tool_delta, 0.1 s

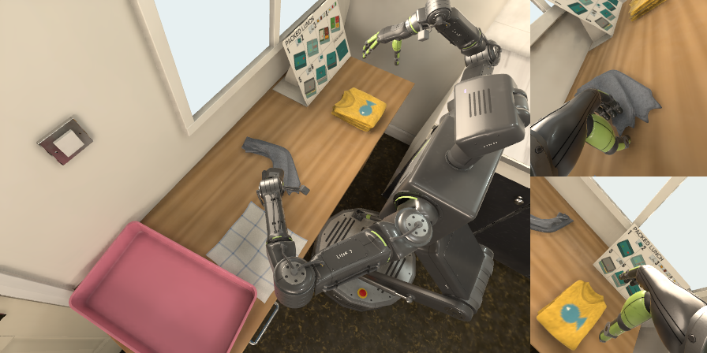R 421 714 903, 0 100 1, -93 0 36, 96, tips 15 -12 123, 21 106 124, 4 106 125, -13 107 122, -28 104 102. L 40 965 497, 1 100 1, -9 1 -100, 42, tips 15 -18 124, 21 -75 125, 4 -75 125, -12 -77 121, -28 -78 109. Base. Camera 980, -1 87 49, 100 1 0

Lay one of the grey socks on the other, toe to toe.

R500500499t500500500 L501502504499500500501t501500501i499498500m501499500r500501500l500501500 B500500500
